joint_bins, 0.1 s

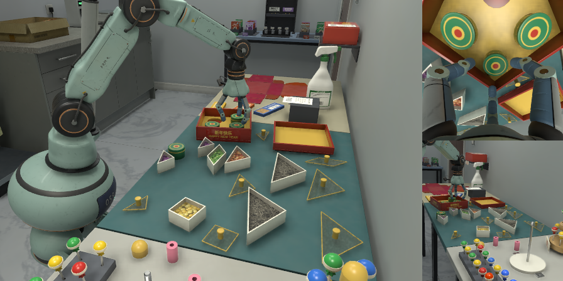R joints -29 21 89 -6 59 17, 449 250 79, 1 1 -100, 97 26 2, 71, tips 0 -43 146, 38 22 146, -38 21 147. Torso joints 167. Base. Camera 492 -881 537, -10 89 -44, 99 12 0

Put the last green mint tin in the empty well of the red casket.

130 118 143 127 124 129 129 128 128 128 128 128 128 128 128 128 128 128 128 128
